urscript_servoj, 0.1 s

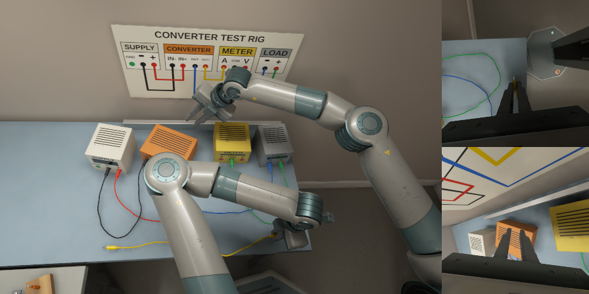R joints 103 -5 -103 53 -70 58 -88, 769 198 169, 25 41 -88, -53 -70 -48, 23. L joints 94 16 -91 137 92 -87 26, 346 19 69, 0 0 -100, -100 10 0, 10. Torso joints 601. Base. Camera 228 331 931, 47 -22 -85, -27 -96 10
servoj([1.8014, -0.0890, -1.7969, 0.9205, -1.2177, 1.0155, -1.5331]) # right
rq_move(209) # right
servoj([1.6354, 0.2710, -1.5876, 2.3989, 1.6078, -1.5260, 0.4570]) # left
rq_move(235) # left
set_torso([0.601])
set_base([0.000, 0.000, 0.0000])

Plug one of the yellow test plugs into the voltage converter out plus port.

servoj([1.8011, -0.0898, -1.7968, 0.9188, -1.2174, 1.0164, -1.5340]) # right
servoj([1.6960, 0.4199, -1.5331, 2.3772, 1.7089, -1.5489, 0.4542]) # left
rq_move(255) # left
set_base([0.000, 0.000, -0.0005])
